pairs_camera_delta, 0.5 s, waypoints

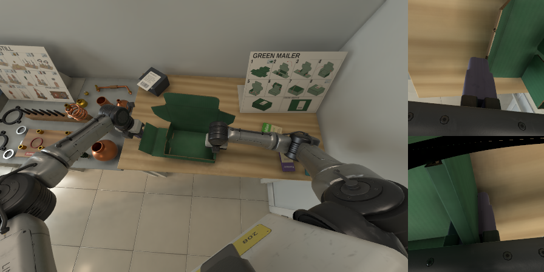R 58 53 736, 3 37 93, 99 10 -7, 9. L -303 -10 707, 13 38 92, 98 8 -17, 0. Base. Head -31 69. Camera 1517, 0 -36 -93

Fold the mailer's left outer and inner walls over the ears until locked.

R: position x=-1 y=+0 z=+1 rotation rx=-0.4 ry=+1.7 rz=-0.6 grip=-8 | L: position x=-35 y=+4 z=+25 rotation rx=+0.0 ry=-0.2 rz=+0.5 | base forward=+0 left=+0 turn_left=+0.0
